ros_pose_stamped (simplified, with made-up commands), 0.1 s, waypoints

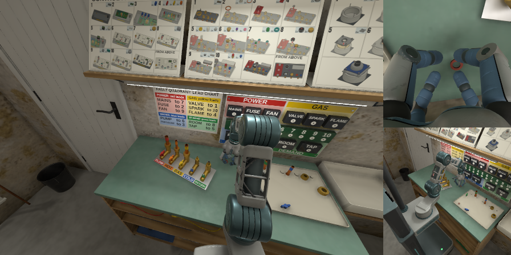R 605 55 56, 0 0 -100, 86 51 0, 32, tips 0 -23 158, 28 0 158, 0 28 158, -30 0 158. Base. Camera 25 180 735, 78 15 -61, 19 -98 0
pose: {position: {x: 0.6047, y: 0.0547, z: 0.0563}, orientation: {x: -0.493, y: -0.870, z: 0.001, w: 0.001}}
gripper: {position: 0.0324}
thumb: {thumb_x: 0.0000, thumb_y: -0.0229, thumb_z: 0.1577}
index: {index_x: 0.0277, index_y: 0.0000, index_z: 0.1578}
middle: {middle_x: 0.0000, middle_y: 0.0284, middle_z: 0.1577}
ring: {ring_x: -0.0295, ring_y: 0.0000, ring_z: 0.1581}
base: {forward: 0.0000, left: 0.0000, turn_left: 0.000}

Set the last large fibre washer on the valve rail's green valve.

pose: {position: {x: 0.6162, y: 0.0599, z: 0.0588}, orientation: {x: -0.481, y: -0.877, z: 0.001, w: 0.001}}
gripper: {position: 0.0183}
thumb: {thumb_x: 0.0000, thumb_y: -0.0172, thumb_z: 0.1577}
index: {index_x: 0.0189, index_y: 0.0000, index_z: 0.1578}
middle: {middle_x: 0.0000, middle_y: 0.0190, middle_z: 0.1577}
ring: {ring_x: -0.0198, ring_y: 0.0000, ring_z: 0.1581}
